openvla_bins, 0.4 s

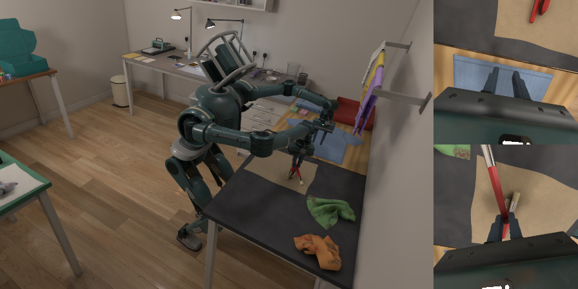R 390 99 1236, -6 83 56, -100 -8 1, 15. L 557 -17 1388, -14 88 45, -85 -34 40, 30. Base. Camera 1592, 6 -82 -57

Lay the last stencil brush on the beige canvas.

155 107 168 126 171 158 0 130 129 128 123 126 130 69 128 128 128
